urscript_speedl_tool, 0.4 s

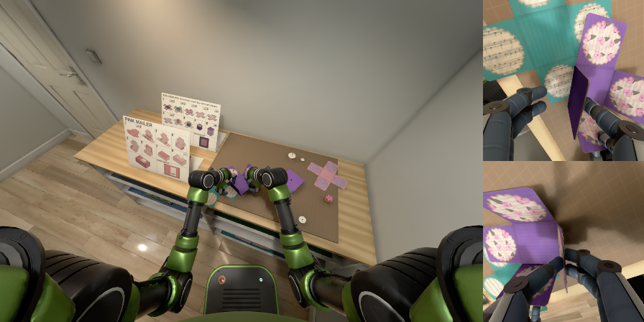R 49 717 400, -11 99 13, 68 17 -71, 0, tips 0 -7 145, 12 7 147, -12 7 146. L -65 720 402, 16 97 16, 69 -23 69, 45, tips 0 32 146, 12 -31 147, -12 -30 147. Base. Head 0 52. Camera 807, 0 79 62, 100 0 0

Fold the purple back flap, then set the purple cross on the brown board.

speedl(in_tool([-0.001, 0.000, 0.000, 0.00, 0.00, 0.00]), a=5) # right
rq_move(255) # right
set_thumb([0.000, 0.000, 0.000]) # right
set_index([0.000, 0.000, 0.000]) # right
set_middle([0.000, 0.000, 0.000]) # right
speedl(in_tool([-0.027, 0.041, 0.007, 0.09, 0.00, 0.00]), a=5) # left
rq_move(179) # left
set_thumb([0.000, -0.015, 0.000]) # left
set_index([0.000, 0.013, 0.000]) # left
set_middle([0.000, 0.015, 0.000]) # left
set_base([0.000, 0.000, 0.000])
set_head([0.00, 0.00])
